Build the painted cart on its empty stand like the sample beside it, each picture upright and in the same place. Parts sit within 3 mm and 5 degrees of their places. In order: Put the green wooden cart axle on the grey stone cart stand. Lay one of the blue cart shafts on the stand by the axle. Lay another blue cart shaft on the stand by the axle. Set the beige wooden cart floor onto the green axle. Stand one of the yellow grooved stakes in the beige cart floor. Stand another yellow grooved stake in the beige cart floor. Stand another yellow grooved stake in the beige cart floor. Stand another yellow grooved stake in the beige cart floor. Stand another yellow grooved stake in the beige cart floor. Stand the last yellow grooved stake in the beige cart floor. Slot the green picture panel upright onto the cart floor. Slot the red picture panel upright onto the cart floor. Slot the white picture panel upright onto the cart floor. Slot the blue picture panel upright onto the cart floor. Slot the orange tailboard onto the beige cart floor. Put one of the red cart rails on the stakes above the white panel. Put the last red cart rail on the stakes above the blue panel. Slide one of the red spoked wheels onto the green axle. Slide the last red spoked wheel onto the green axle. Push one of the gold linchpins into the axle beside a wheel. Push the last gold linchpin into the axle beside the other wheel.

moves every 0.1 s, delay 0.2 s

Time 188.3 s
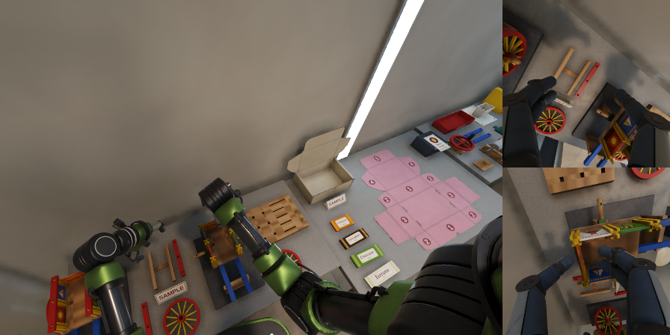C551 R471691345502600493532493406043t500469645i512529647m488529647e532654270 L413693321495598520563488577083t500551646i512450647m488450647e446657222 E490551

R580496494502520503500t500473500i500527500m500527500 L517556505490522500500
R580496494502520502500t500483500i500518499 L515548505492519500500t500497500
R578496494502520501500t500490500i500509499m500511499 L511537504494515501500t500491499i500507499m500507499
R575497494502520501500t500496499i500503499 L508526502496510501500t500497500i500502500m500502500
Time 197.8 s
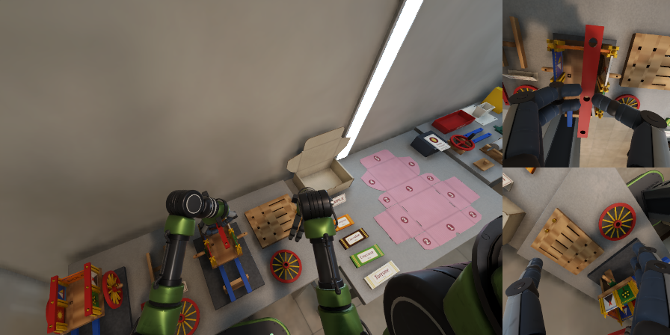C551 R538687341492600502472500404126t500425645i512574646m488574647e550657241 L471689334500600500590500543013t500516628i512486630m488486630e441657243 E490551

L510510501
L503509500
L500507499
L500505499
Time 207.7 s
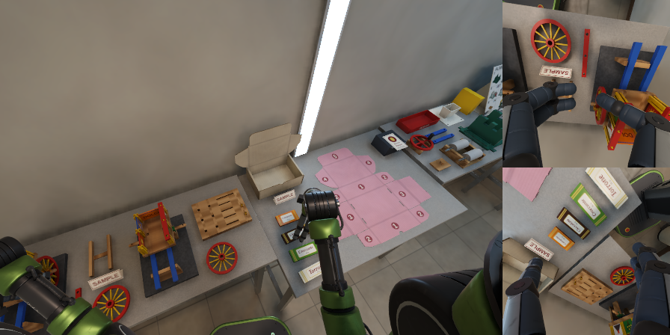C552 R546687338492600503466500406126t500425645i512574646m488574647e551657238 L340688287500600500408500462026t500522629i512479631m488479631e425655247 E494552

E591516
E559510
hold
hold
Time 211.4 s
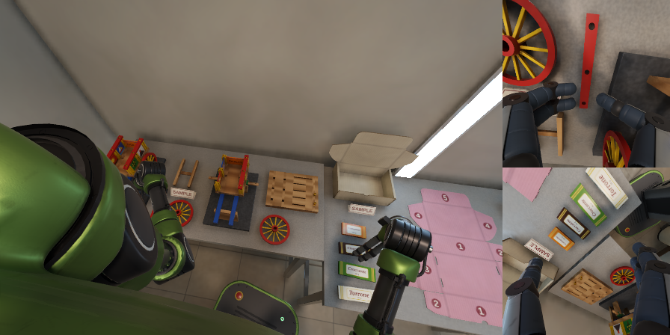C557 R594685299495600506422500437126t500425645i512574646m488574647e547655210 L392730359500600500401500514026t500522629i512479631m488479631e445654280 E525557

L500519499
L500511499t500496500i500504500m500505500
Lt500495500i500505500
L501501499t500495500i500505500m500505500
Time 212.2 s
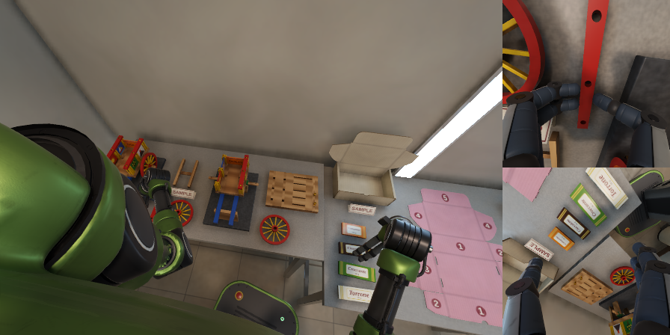C557 R594685299495600506422500437126t500425645i512574646m488574647e547655210 L393740359500600500401500514015t500517629i512484631m488484631e444654283 E525557

Lt500495496i500503497m500504497
L500499499i500504498
L500494499t500495498m500504498
L501488499
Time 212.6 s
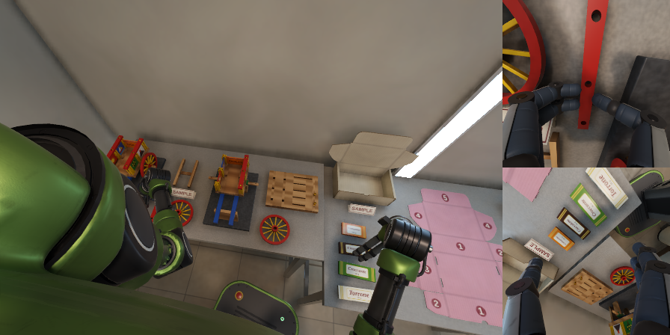C557 R594685299495600506422500437126t500425645i512574646m488574647e547655210 L393741359500600499401500514013t500516628i512485630m488485630e444654283 E525557

L504476500
L511466502
L526459507
L541457511500501500500
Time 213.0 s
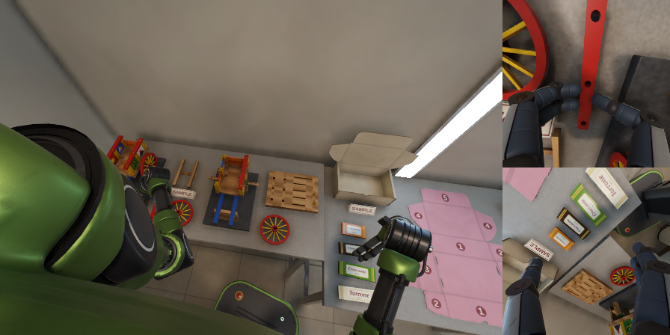C557 R594685299495600506422500437126t500425645i512574646m488574647e547655210 L393737359500600499401500514013t500515628i512485630m488486630e445654282 E525557

L554456515
L561456517
L564457518
L565457518500501499500
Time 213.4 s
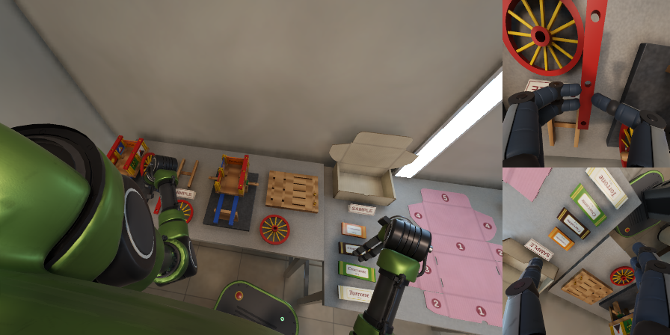C557 R594685299495600506422500437126t500425645i512574646m488574647e547655210 L405722362499600500401499514013t500515628i512485630m488486630e448655278 E525557

L565457518
L565457518
L565458518
L565460518
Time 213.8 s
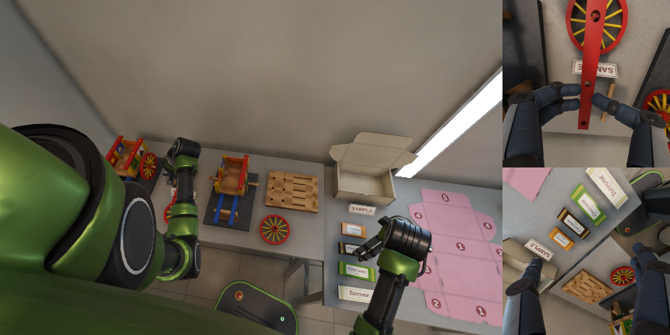C557 R594685299495600506422500437126t500425645i512574646m488574647e547655210 L428707369499600500401499515013t500515628i512485630m488486630e451655280 E525557

L562466518500501499500
L558473516
L548483513
L537491509
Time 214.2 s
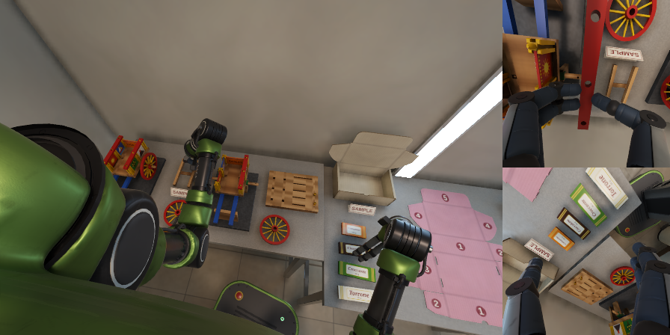C557 R594685299495600506422500437126t500425645i512574646m488574647e547655210 L451693375499600500401499516013t500515628i512485630m488486630e455653289 E525557

L522499506
L511505503
L504508500
L501507499
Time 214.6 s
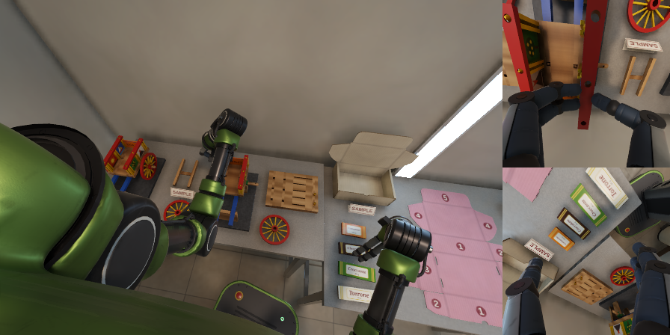C557 R594685299495600506422500437126t500425645i512574646m488574647e547655210 L465689379500600500401500516013t500515628i512485630m488486630e460651295 E525557

L500505499
L499503499
hold
hold
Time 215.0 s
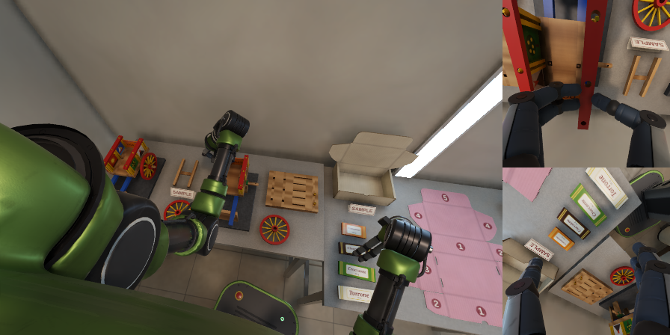C557 R594685299495600506422500437126t500425645i512574646m488574647e547655210 L466692380500600500401500516013t500515628i512485630m488486630e460651295 E525557

L500500499
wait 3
L500501499
L501503498
L501506498499500501500
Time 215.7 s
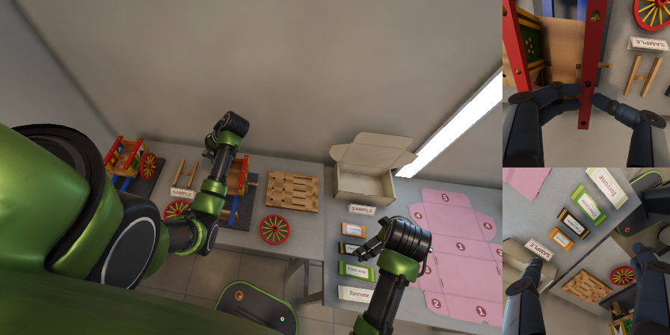C557 R594685299495600506422500437126t500425645i512574646m488574647e547655210 L466693380500600500401500516013t500515628i512485630m488486630e460651295 E525557

L500508498
L500508499
L500509499
L500507499
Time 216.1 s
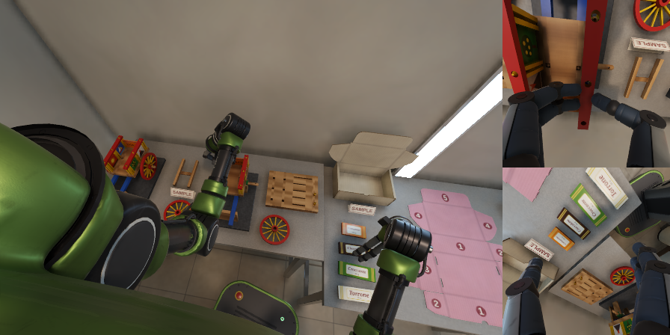C557 R594685299495600506422500437126t500425645i512574646m488574647e547655210 L467695379499600499401499516013t500515628i512485630m488486630e460651295 E525557

L499506499
hold
hold
hold
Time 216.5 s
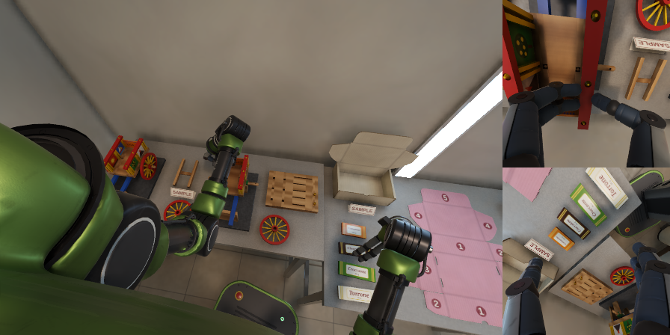C557 R594685299495600506422500437126t500425645i512574646m488574647e547655210 L467698379499600499401499516013t500515628i512485630m488486630e460651295 E525557

Lt500496499i500503499m500503499
Lt500499500i500501500m500501500
Lt500501500i500499500m500499500
Lt500502500i500498500m500498500
Lt500503500i500497500m500497500
Lt500504500i500496500m500496500
Li500496500m500496500
hold
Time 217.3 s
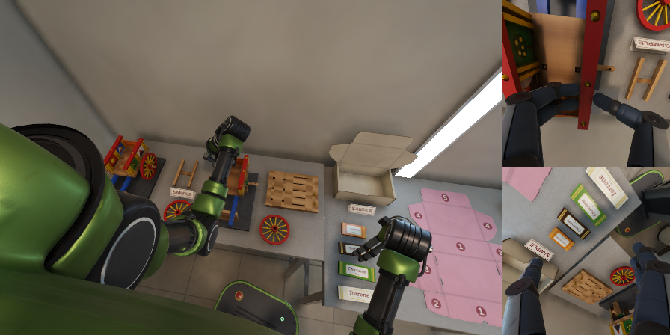C557 R594685299495600506422500437126t500425645i512574646m488574647e547655210 L466698379499600499401499516018t500518629i512483630m488483630e460651295 E525557

L500498499t500502500m500498500
L500495499i500499500
L499489498t500505501i500496500m500496500
L495480496t500512502i500488501m500488501
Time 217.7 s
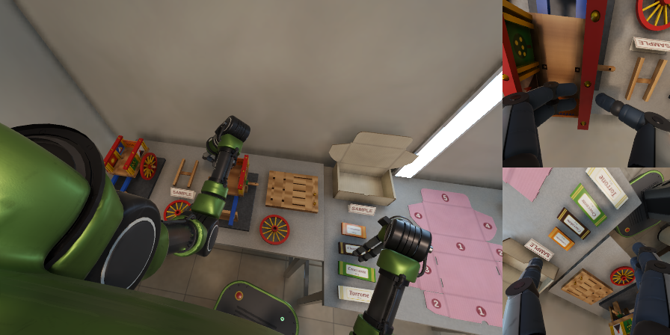C557 R594685299495600506422500437126t500425645i512574646m488574647e547655210 L466698379499600499401499516025t500521629i512480631m488479631e460651295 E525557

L488473492499500500500t500520513i500480513m500480513
L473470484496500501500t500522515i500476516m500476516
L458472476493501501500t500526512i500475512m500475512
L445479469490501502500t500527505i500474504m500474504
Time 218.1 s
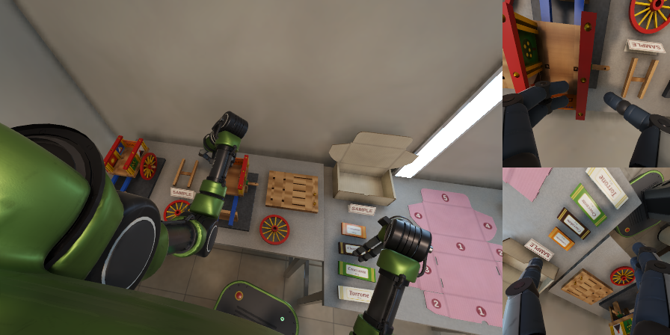C557 R594685299495600506422500437126t500425645i512574646m488574647e547655210 L464691378499600498401500516056t500537637i512464639m488464639e459651294 E525557

L440489465487502503500t500524502i500476501m500476501
L442509466484501504500
L449528470481501505500t500509500i500491500m500491500
L457548476479501504500i500497500m500497500
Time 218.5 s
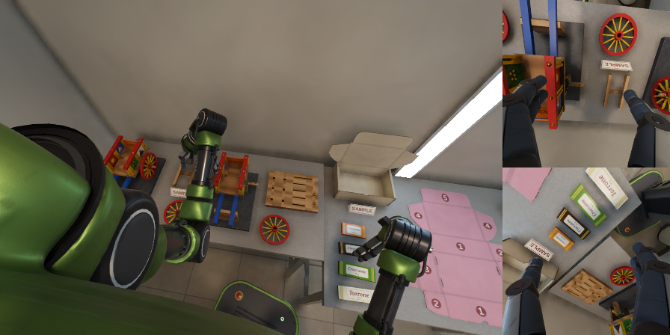C557 R594685299495600506422500437126t500425645i512574646m488574647e547655210 L445684367497599486402499518121t500569646i512431647m488431647e455652290 E525557

L464560480478501503500
L468566483477500502500
L471564484477500502500
L474557486477500501500
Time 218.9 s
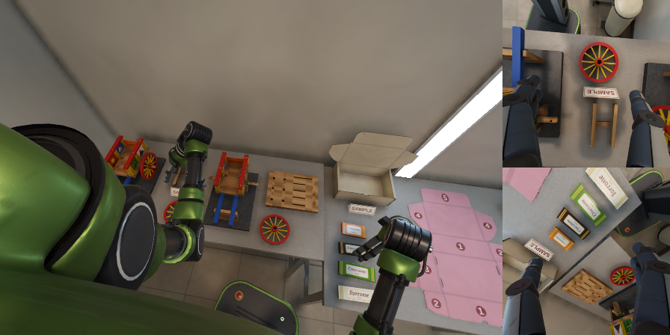C557 R594685299495600506422500437126t500425645i512574646m488574647e547655210 L430701359493592461402500519126t500575646i512426647m488426647e452652290 E525557

L479548488478500500500
L485534491482500500500
L491522493487501500500
L495511495
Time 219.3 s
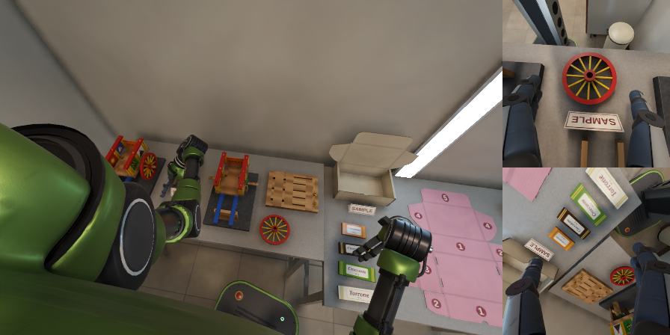C557 R594685299495600506422500437126t500425645i512574646m488574647e547655210 L421721354492576436402505518126t500575646i512426647m488426647e449648303 E525557

L498504496498500500500
hold
hold
hold
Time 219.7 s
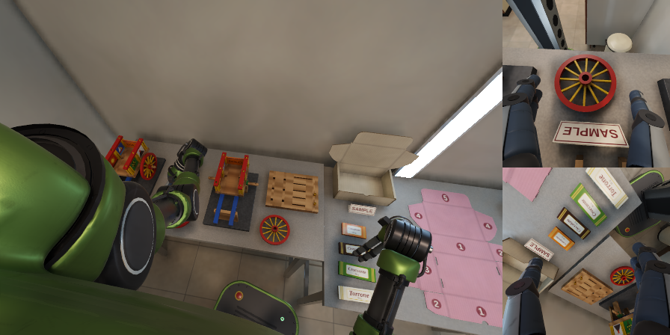C557 R594685299495600506422500437126t500425645i512574646m488574647e547655209 L419725352492571430402506518126t500575646i512426647m488426647e448643312 E525557

hold
L501502496500502500500
L501505492500503500500
L500512485500504500500
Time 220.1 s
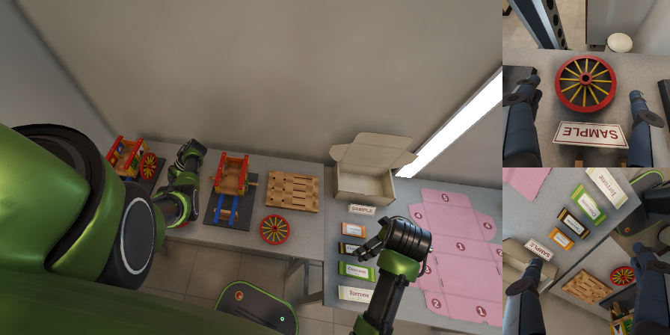C557 R594685299495600506422500437126t500425645i512574646m488574647e547655210 L419725352492571430402506518126t500575646i512426647m488426647e448643312 E525557

L499517480500503500500
L498520478
L498518480500501500500
L498513486
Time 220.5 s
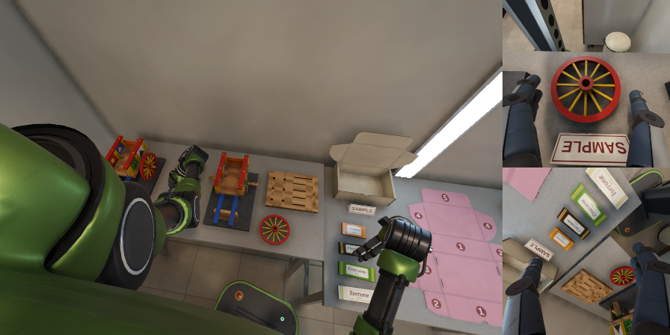C557 R594685299495600506422500437126t500425645i512574646m488574647e547655210 L419730347489571430403506522126t500575646i512426647m488426647e448645309 E525557

L499508491
hold
hold
L500499498
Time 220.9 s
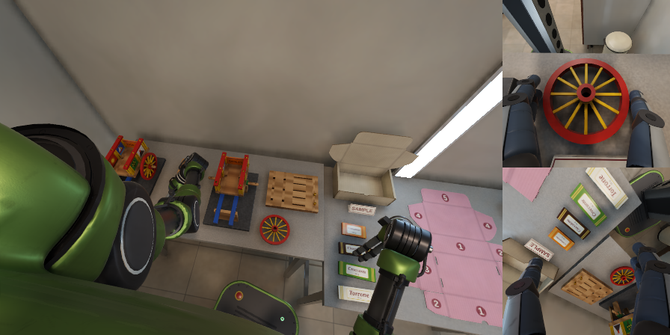C557 R594685299495600506422500437126t500425645i512574646m488574647e547655210 L418734343488571430403506523126t500575646i512426647m488426647e448647306 E525557

Lt500495500i500505500m500505500
hold
Li500504500m500504500
Lt500501500m500499500
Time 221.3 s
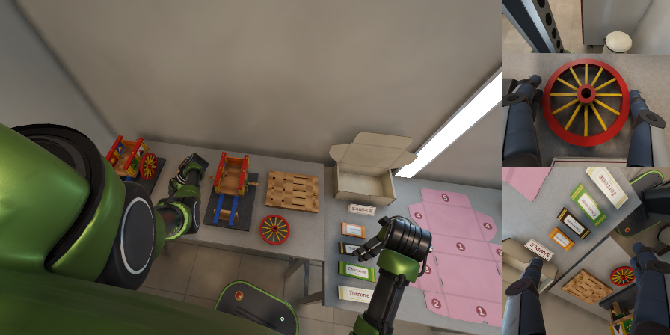C557 R594685299495600506422500437126t500425645i512574646m488574647e547655210 L418735342488571430403506523126t500572646i512429647m488429647e448647305 E525557

Lt500496502i500503501m500504502
Lt500489503i500507502m500509502
Lt500484504i500511503m500514503
hold
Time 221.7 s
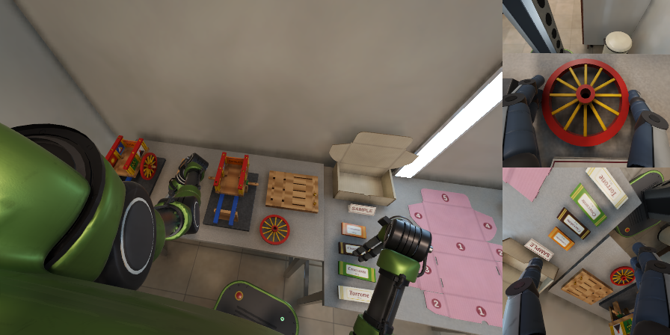C557 R594685299495600506422500437126t500425645i512574646m488574647e547655210 L418735342488571430403506523122t500571647i512433647m488430647e448647305 E525557

Lt500488502i500506501m500516504
Lm500517504
Li500504500m500518504
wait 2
L500494499
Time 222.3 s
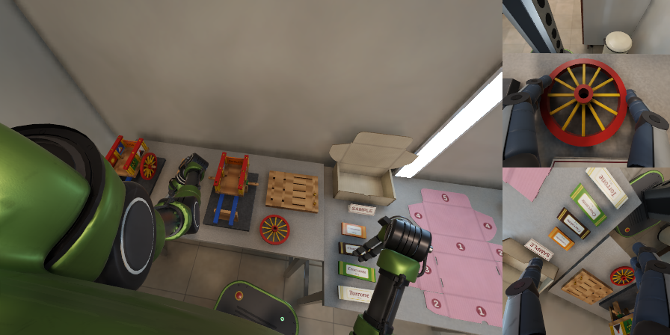C557 R594685299495600506422500437126t500425645i512574646m488574647e547655210 L418735342488571430403506523114t500567647i512442649m488429646e448647305 E525557

L500488500
L500479500503499500500
L500472499507496500500
L501472499516491500500
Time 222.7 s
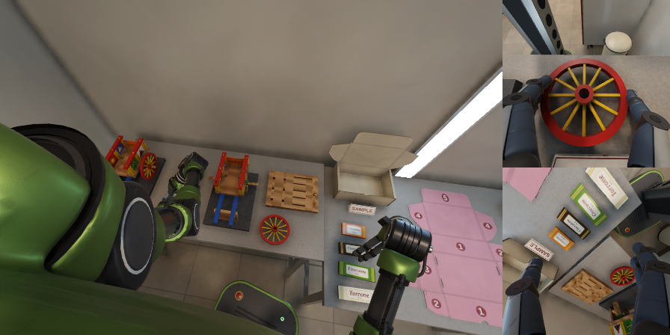C557 R594685299495600506422500437126t500425645i512574646m488574647e547655210 L418732343488571430403506523114t500567647i512442649m488429646e448647304 E525557

L502476500525487500500
L502482501532482500500
L503486502535477500500
L503488504535474499500
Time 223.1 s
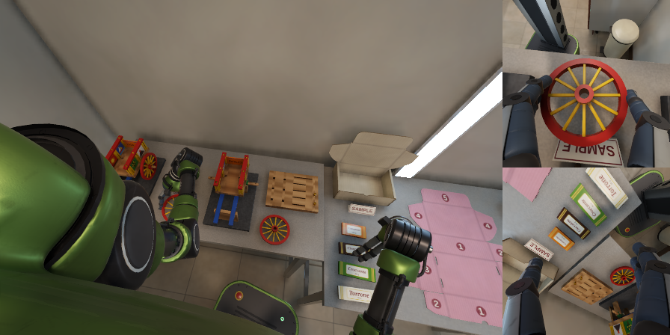C557 R594685299495600506422500437126t500425645i512574646m488574647e547655210 L419724343496584447401503512114t500567647i512442649m488429646e449652291 E525557

L504489505534471498500
L504488506533469496500
L505488505531468495500
L505488506530466493500
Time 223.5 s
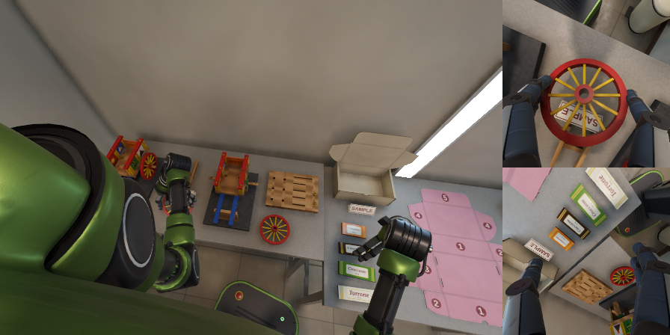C557 R594685299495600506422500437126t500425645i512574646m488574647e547655210 L420720346508599488402505481114t500567647i512442649m488429646e450655274 E525557

L506488506528465492500
L505488507526464491500
L506488508524463490500
L506489509522463488500
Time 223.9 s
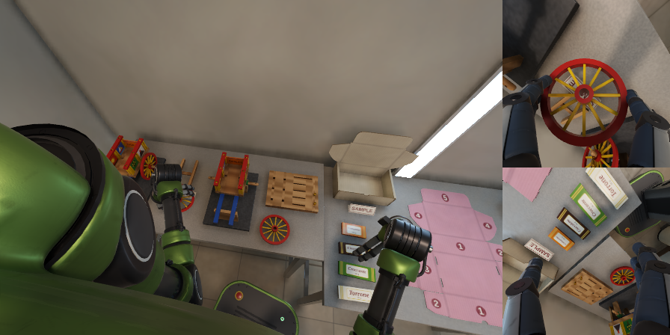C557 R594685299495600506422500437126t500425645i512574646m488574647e547655210 L422716350513595528419526448114t500567647i512442649m488429646e453655262 E525557

L507490508521462486500
L507492509519461485500
L507493510517461484500
L508494510514461482500
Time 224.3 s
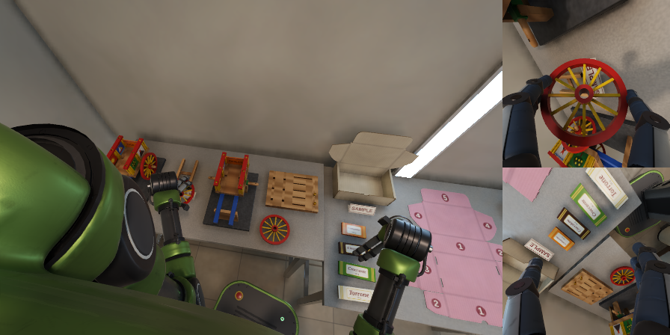C557 R594685299495600506422500437126t500425645i512574646m488574647e547655210 L425712354506582557454553429114t500567647i512442649m488429646e456655253 E525557

L508495511513461481500
L508495511511461479500
L508495511510461478500
L507495511508461477500
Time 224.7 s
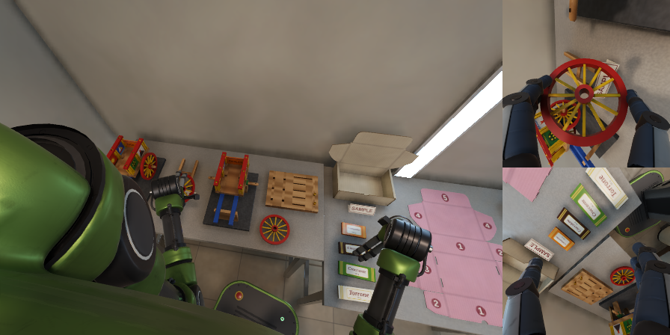C557 R594685299495600506422500437126t500425645i512574646m488574647e547655210 L427710359491571570503570429114t500567647i512442649m488429646e457654250 E525557

L507495511506462477500
L507494512504462476500
L507494512502463475500
L507494512501463474500
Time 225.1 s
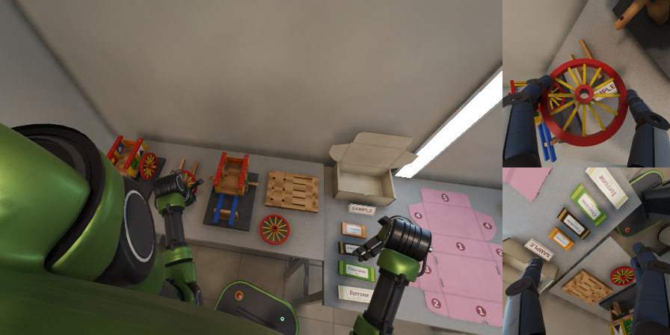C557 R594685299495600506422500437126t500425645i512574646m488574647e547655210 L430708363475570567558566453114t500567647i512442649m488429646e456654251 E525557

L506495512499463473500
L506495511498464472500
L505495512496465471500
L505498511494466471500
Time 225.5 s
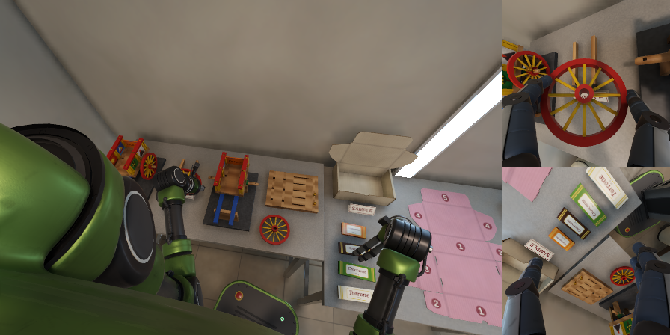C557 R594685299495600506422500437126t500425645i512574646m488574647e547655210 L432707367471578556588545483114t500567647i512442649m488429646e455655255 E525557

L504501512492467471500t500490503m500518504
L504505511490468470500
L504507511488469470500
L503509510486470470500t500488502m500519503
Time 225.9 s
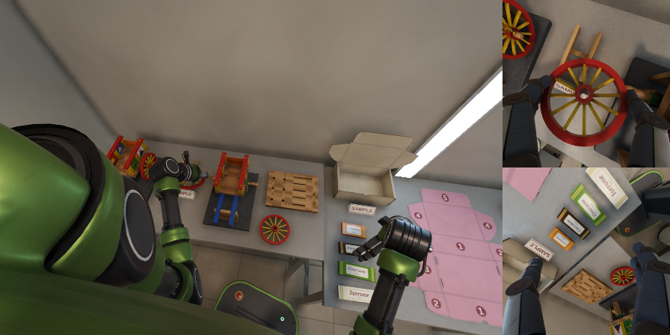C557 R594685299495600506422500437126t500425645i512574646m488574647e547655210 L434707371481590538597512521115t500568647i512442649m488430646e453656262 E525557

L502509510484470469500
L502509510483471469500
L502509510482472469500
L502509509480474470500m500516504
